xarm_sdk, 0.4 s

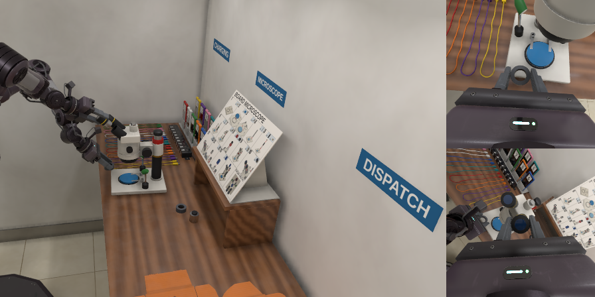R 489 129 326, 79 32 -52, 61 -45 65, 36. L 517 210 73, 71 0 -71, 0 -100 0, 42. Base. Camera 438 -1307 942, 33 83 -45, 94 -31 11
right.set_servo_cartesian([489.0, 128.9, 325.6, 128.7, -33.4, 88.2])
right.set_gripper_position(277)
left.set_servo_cartesian([516.5, 209.7, 73.1, -180.0, -44.9, 0.0])
left.set_gripper_position(324)
base.move(0.0, 0.0, 0.0)

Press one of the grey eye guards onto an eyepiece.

right.set_servo_cartesian([489.0, 126.8, 325.7, 128.7, -33.4, 88.2])
right.set_gripper_position(151)
left.set_servo_cartesian([517.2, 207.5, 74.0, -179.9, -45.0, 0.0])
left.set_gripper_position(207)
base.move(0.2, 0.1, 0.0)
